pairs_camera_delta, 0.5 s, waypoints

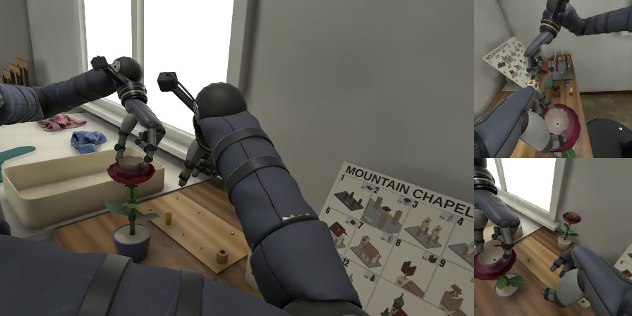R -92 35 604, -51 73 46, 40 -28 87, 18, tips 15 23 124, 15 70 126, 6 44 74, -10 40 66, -21 39 59. L -226 2 661, -27 96 -10, -92 -23 32, 34, tips 15 -13 124, 15 -80 126, 7 -45 63, -10 -43 56, -22 -42 51. Camera 503, 11 -93 -35

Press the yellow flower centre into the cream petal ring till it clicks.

R: position x=+0 y=+0 z=+0 grip=+1 thumb thumb_x=+0 thumb_y=+0 thumb_z=+0 index index_x=+0 index_y=+0 index_z=+0 middle middle_x=+0 middle_y=+0 middle_z=-1 ring ring_x=+0 ring_y=+0 ring_z=+0 little little_x=+0 little_y=+0 little_z=-1 | L: position x=+21 y=-15 z=+46 grip=+9 thumb thumb_x=+0 thumb_y=+6 thumb_z=+0 index index_x=+0 index_y=-6 index_z=+0 middle middle_x=+0 middle_y=+1 middle_z=+9 ring ring_x=+0 ring_y=+3 ring_z=+7 little little_x=+0 little_y=+1 little_z=+5
